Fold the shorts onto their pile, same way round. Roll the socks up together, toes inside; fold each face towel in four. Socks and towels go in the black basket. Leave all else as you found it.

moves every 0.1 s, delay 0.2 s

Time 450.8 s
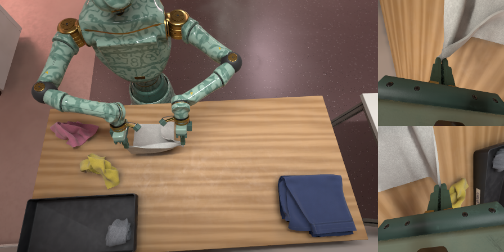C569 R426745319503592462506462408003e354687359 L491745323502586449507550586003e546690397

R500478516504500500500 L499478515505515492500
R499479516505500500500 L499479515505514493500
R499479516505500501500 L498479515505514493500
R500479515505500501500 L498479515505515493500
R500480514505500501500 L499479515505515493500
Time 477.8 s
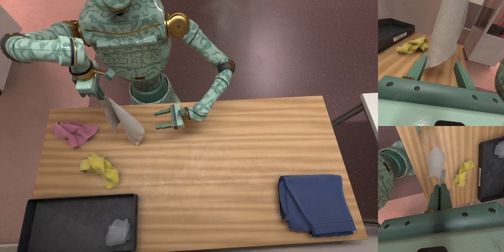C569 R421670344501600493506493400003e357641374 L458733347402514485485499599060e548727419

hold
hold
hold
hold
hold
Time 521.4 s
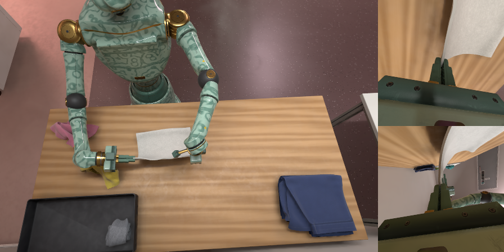C569 R437745304596526506492506599003e363728370 L505749308500600501494499600004e521694379

hold
hold
R500494505500500499500 L500494505
R499489511501500499500 L499489511501500500500
R498483516501501499500 L499483516502500500500
R498479519502501498500e489516513 L499479520502500500500
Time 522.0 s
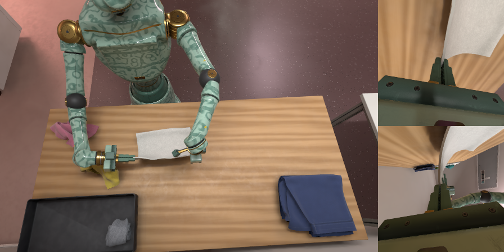C569 R438744305596525506492506600003e362729370 L505747309500600501494499600004e522694379

R499478522502500497500 L498477521503500500500
R499478522502500497500 L499478522503500501500
R499477522503500498500 L498478522503500501500
R499478521503500498500 L498478522503500500500
R499478521502500498500 L498477522
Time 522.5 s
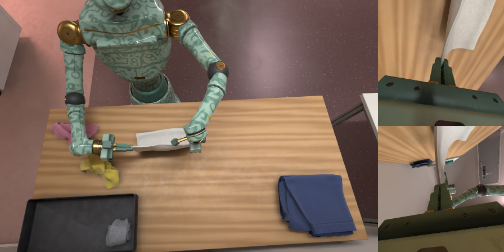C569 R437733315597522505494502600003e356737377 L505737319500600504494496600004e531689384

R499478521501499497500 L499477522
R499478521501499497500 L499477521501500501500
R499478521502500498500 L499478521
R498478521502500498500 L498478521
R499478522501499497500 L498478521
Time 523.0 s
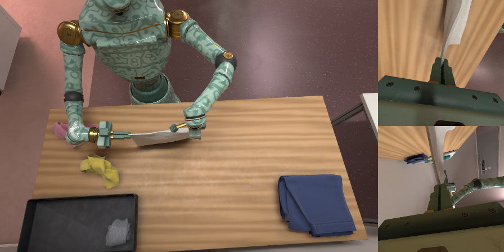C569 R436722326598519506494498600003e351741381 L504725331500600506494494600004e538682390

R499478522501499497500 L498478522
R499478522502500498500 L499478522
R499480523502500498500 L499479523
R499481523502500497500 L498480523502500500500
R498481524502500497500e502507506 L498480524
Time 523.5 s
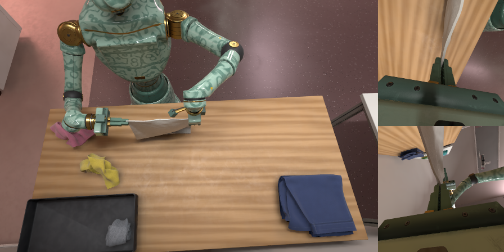C569 R435710337599515506495495600003e349743384 L503714342500600506494494600004e544674397

R498482524502499497500 L498481524502500500500
R499482525503499497500 L498482525502500501500
R500483524503500498500 L498483524502500501500
R499487520502500498500 L498487520502500500500e504485513
R499491514 L499491514502500500500e502485511
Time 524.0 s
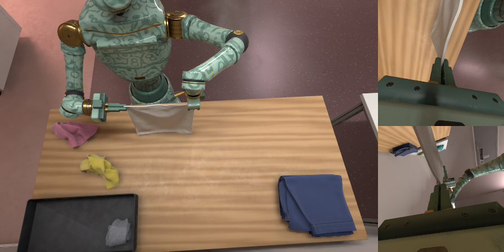C569 R434700350599510506495491599003e349746387 L503704355499600509494491599004e548667404

R499495507 L499495508
hold
R500500501
R500500501501500500500
hold
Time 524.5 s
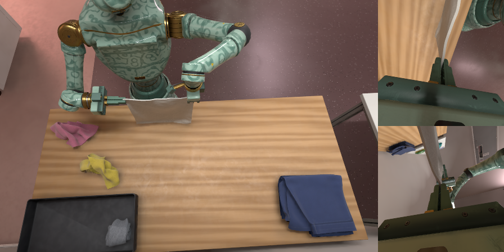C569 R434697355599509506495490599003e349747388 L502701360499599511493489599004e549662408

hold
hold
hold
hold
hold
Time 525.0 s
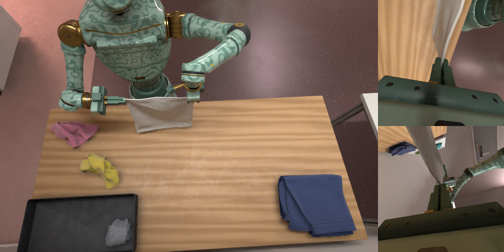C569 R434697355599509506495489599003e349747388 L502701360499599511493489599004e549662408

hold
hold
hold
hold
hold
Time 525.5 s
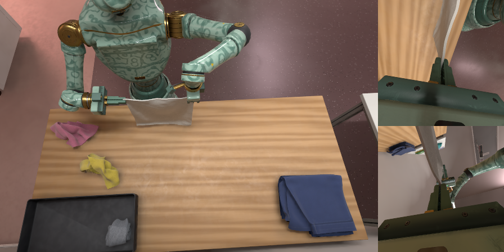C569 R434697355599509506495489599003e349747388 L502701360499599511493489599004e549662408

hold
hold
hold
hold
hold
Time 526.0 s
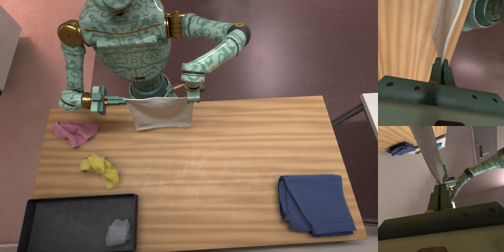C569 R434697355599509506495489599003e349747388 L502701360499599511493489599004e549662408

hold
hold
hold
hold
hold
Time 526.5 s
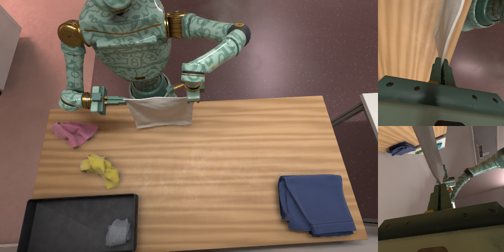C569 R434697355599509506495489599003e349747388 L502701360499599511493489599004e549662408

hold
hold
hold
hold
hold
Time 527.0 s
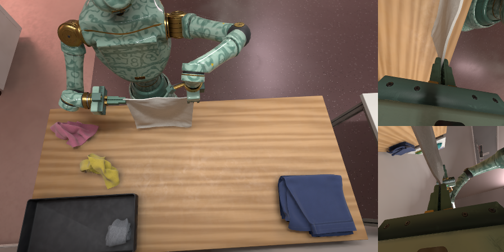C569 R434697355599509506495489599003e349747388 L502701360499599511493489599004e549662408

hold
hold
hold
hold
hold
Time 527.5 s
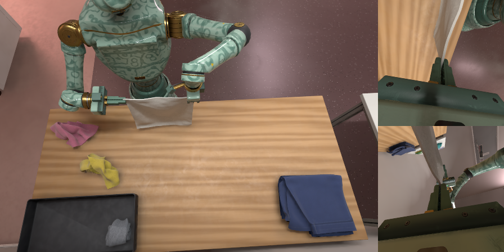C569 R434697355599509506495489599003e349747388 L502701360499599511493489599004e549662408

hold
hold
hold
hold
hold
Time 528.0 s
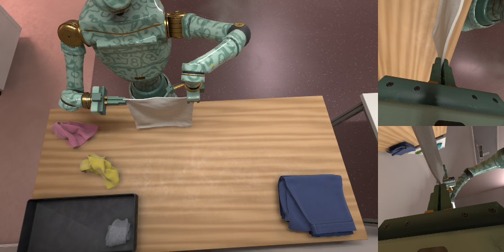C569 R434697355599509506495489599003e349747388 L502701360499599511493489599004e549662408

hold
hold
hold
hold
hold
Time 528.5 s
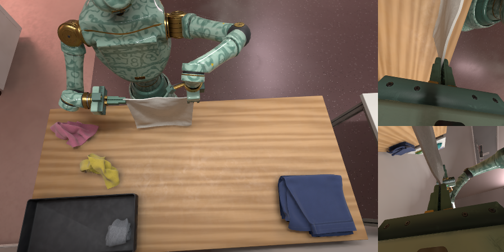C569 R434697355599509506495489599003e349747388 L502701360499599511493489599004e549662408

R500503496501500500500 L500503496501500500500
R501507492502500500500 L500507491
R501510486503500500500 L501510486502500500500
R501511482503500500500 L502511483503501500500
R501511479502501501500 L501510480503500500500
R501509479502501501500 L501509479502500500500
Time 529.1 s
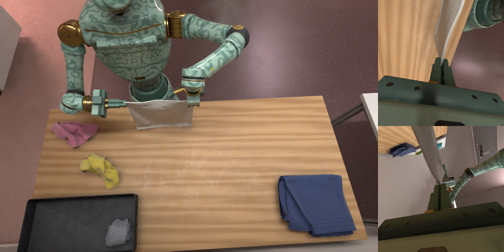C569 R434699353599509506495488599003e349747388 L502703357499599512493488599004e547664405

R500508478503500501500 L501509479502500500500
R501508478503500502500 L502508479502500500500
R501508478 L502508478502500500500
R501509478500501501500 L501509479
R501510479500501501500 L501510479501500500500
